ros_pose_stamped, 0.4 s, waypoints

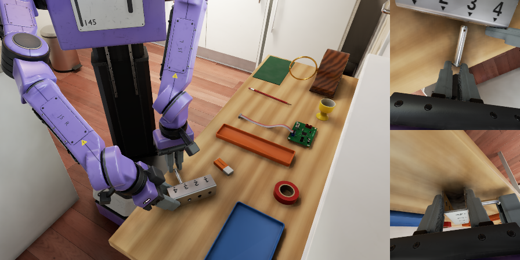R 608 80 26, -9 58 -81, -99 -15 0, 40. L 507 110 25, 5 -3 -100, 14 -99 4, 15. Camera 1017 34 631, -71 19 -68, 24 97 1
right_pose: {position: {x: 0.6079, y: 0.0796, z: 0.0256}, orientation: {x: -0.721, y: 0.620, z: 0.234, w: 0.201}}
right_gripper: {position: 0.0399}
left_pose: {position: {x: 0.5075, y: 0.1102, z: 0.0246}, orientation: {x: 0.997, y: 0.073, z: 0.022, w: 0.016}}
left_gripper: {position: 0.0147}

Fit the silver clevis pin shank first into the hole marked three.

right_pose: {position: {x: 0.6079, y: 0.0797, z: 0.0254}, orientation: {x: -0.721, y: 0.620, z: 0.234, w: 0.201}}
right_gripper: {position: 0.0298}
left_pose: {position: {x: 0.5155, y: 0.1115, z: 0.0244}, orientation: {x: 0.997, y: 0.076, z: 0.026, w: 0.017}}
left_gripper: {position: 0.0000}
